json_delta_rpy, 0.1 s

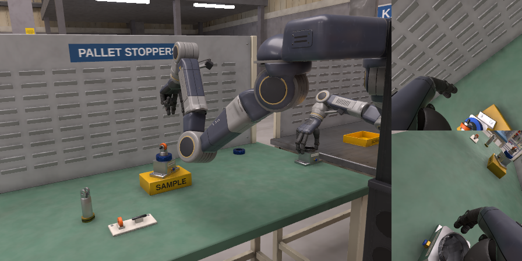R 453 -326 63, 0 0 -100, 0 100 0, 79, tips 15 0 124, 24 95 126, 6 94 125, -10 40 66, -21 39 60. L 539 265 279, 0 0 -100, -100 0 0, 96, tips 15 12 123, 23 -106 124, 6 -106 125, -10 -40 66, -21 -39 60. Base. Camera -445 729 455, 86 -47 -22, -48 -87 -4

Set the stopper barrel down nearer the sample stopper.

{"right": {"position": {"x": -0.3, "y": 0.0, "z": -4.5}, "grip": 0.75, "index": {"index_x": 0.0, "index_y": -1.4, "index_z": 0.0}, "middle": {"middle_x": 0.0, "middle_y": -1.2, "middle_z": 0.0}}}
